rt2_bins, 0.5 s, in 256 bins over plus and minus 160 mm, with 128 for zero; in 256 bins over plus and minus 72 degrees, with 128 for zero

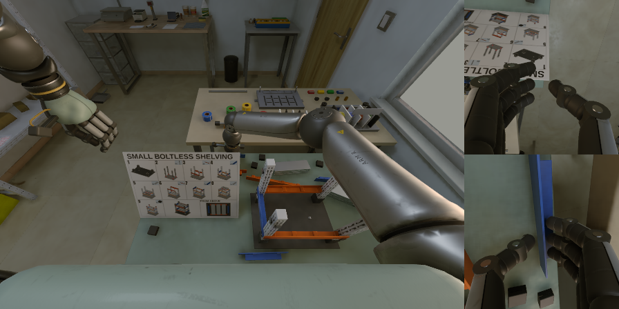R 658 0 773, 33 -1 -94, 94 -4 33, 14, tips 0 -18 144, 23 15 146, 0 14 147, -23 14 147. L 433 370 1118, 0 0 -100, 2 100 0, 17, tips 0 18 145, 23 -16 146, 0 -16 147, -23 -16 146. Base. Head 0 52. Camera 131 2 1443, 62 0 -79, 0 -100 0

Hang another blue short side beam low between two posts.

0 129 129 125 128 128 128 255 128 132 128 128 122 128 128 123 128 128 123 128 128 128 128 128 128 128 221 128 128 128 128 128 128 128 128 128 128 128 128 128 128 128 128 128
